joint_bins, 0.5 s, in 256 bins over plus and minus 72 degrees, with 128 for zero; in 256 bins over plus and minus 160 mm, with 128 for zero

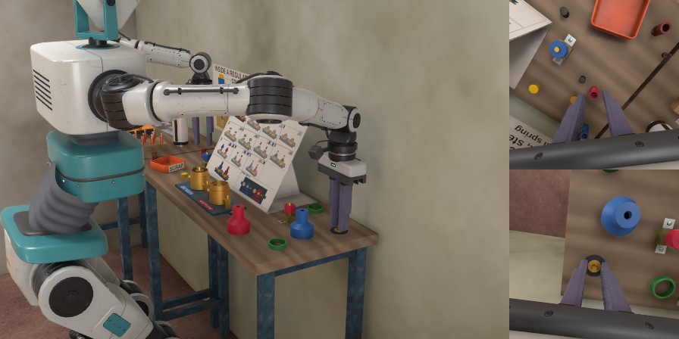R joints 101 52 -119 82 -80 71 -152, 517 -365 21, 0 0 -100, 2 100 0, 24. L joints 98 56 -107 92 94 -80 78, 491 338 56, 0 0 -100, -69 72 0, 32. Torso joints 255. Base. Camera -354 -1477 629, 47 82 -32, 87 -50 0

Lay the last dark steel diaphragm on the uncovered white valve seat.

127 128 128 128 128 128 128 16 128 128 128 128 128 128 128 64 128 128 128 128
